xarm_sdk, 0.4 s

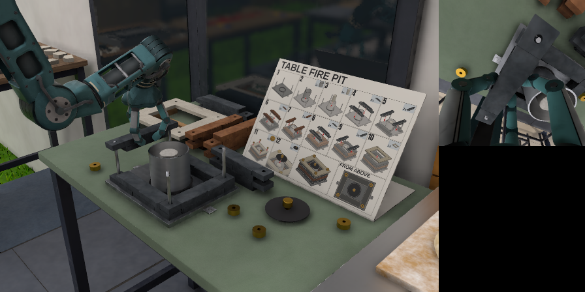R 447 30 112, 0 0 -100, -10 -100 0, 38, tips 0 -35 153, 20 12 150, -21 12 150. Base. Camera -228 -825 603, 67 60 -44, 66 -75 -2
arm.set_servo_cartesian([447.4, 30.3, 112.0, 180.0, -0.2, -5.7])
arm.set_gripper_position(221)
arm.move_thumb(0.0, -35.4, 152.7)
arm.move_index(20.4, 11.8, 149.6)
arm.move_middle(-20.5, 11.8, 149.9)
base.move(0.0, 0.0, 0.0)

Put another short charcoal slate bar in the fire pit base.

arm.set_servo_cartesian([446.8, 32.1, 59.4, 180.0, -0.2, -5.8])
arm.set_gripper_position(136)
arm.move_thumb(0.0, -20.2, 148.1)
arm.move_index(11.8, 7.0, 145.3)
arm.move_middle(-11.0, 6.1, 145.4)
